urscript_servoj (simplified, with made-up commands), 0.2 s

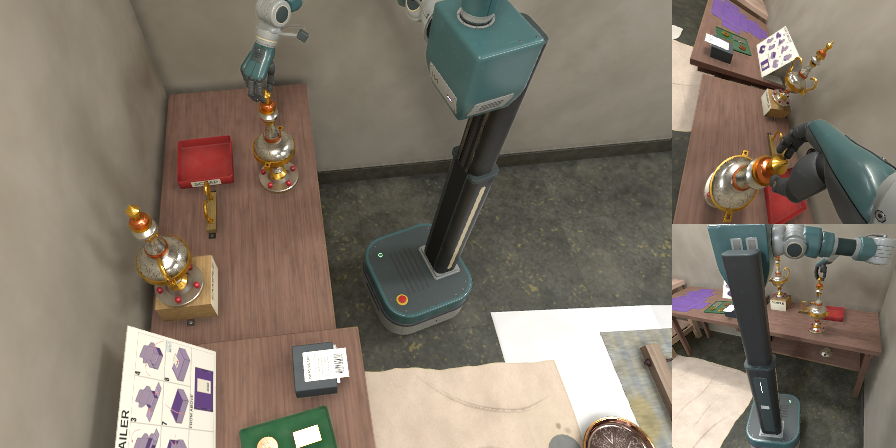R joints 26 81 -34 110 90 -50 -19, 473 -308 1129, 0 -1 -100, 77 64 0, 32, tips 15 23 124, 24 70 125, 6 70 125, -10 40 65, -22 40 58. Torso joints 906. Base. Camera 669 761 2165, -19 -48 -86, -93 36 0
servoj([0.4545, 1.4083, -0.5968, 1.9237, 1.5738, -0.8759, -0.3301])
rq_move(171)
set_thumb([0.015, 0.023, 0.124])
set_index([0.024, 0.070, 0.125])
set_middle([0.006, 0.070, 0.125])
set_ring([-0.010, 0.040, 0.065])
set_little([-0.022, 0.040, 0.058])
set_torso([0.906])
set_base([0.000, 0.000, 0.0000])

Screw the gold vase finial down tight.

servoj([0.5568, 1.2991, -0.6144, 1.7625, 1.8043, -1.1210, -0.8611])
set_thumb([0.014, 0.023, 0.125])
set_index([0.025, 0.070, 0.125])
set_ring([-0.010, 0.040, 0.066])
set_torso([0.907])
set_base([0.000, 0.000, -0.0002])
